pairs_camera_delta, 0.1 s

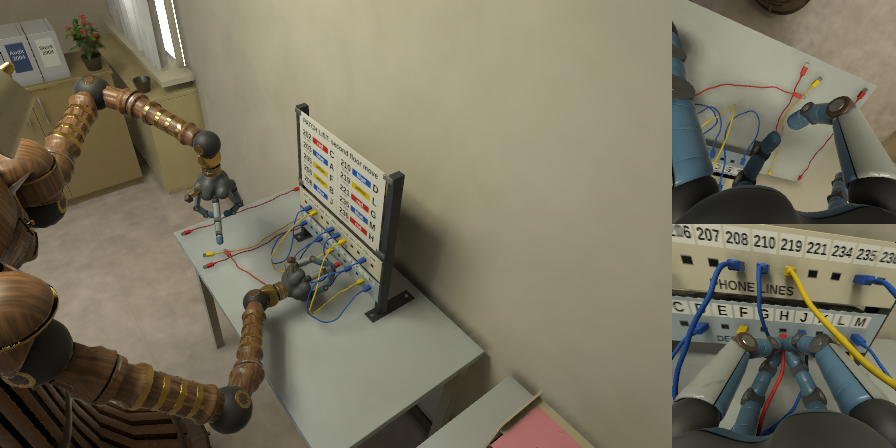R -21 154 1603, 83 -34 44, 41 91 -7, 2, tips 0 -11 177, 11 0 177, 0 11 177, -13 0 177. L -394 -27 1584, -2 76 65, -98 11 -16, 21, tips 0 20 163, 146 0 157, 0 -20 163, -145 0 159. Base. Camera 2049, 2 -76 -65

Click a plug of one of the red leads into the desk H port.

R: position x=+3 y=-1 z=+2 rotation rx=+2.0 ry=-0.7 rz=+1.5 grip=-2 thumb thumb_x=+0 thumb_y=+7 thumb_z=-4 index index_x=-12 index_y=+0 index_z=-7 middle middle_x=+0 middle_y=-12 middle_z=-7 ring ring_x=+13 ring_y=+0 ring_z=-8 | L: position x=+0 y=+0 z=+0 grip=+1 thumb thumb_x=+0 thumb_y=+0 thumb_z=+0 index index_x=+0 index_y=+0 index_z=+0 middle middle_x=+0 middle_y=+0 middle_z=+0 ring ring_x=-1 ring_y=+0 ring_z=+0 | base forward=+0 left=+0 turn_left=+0.0
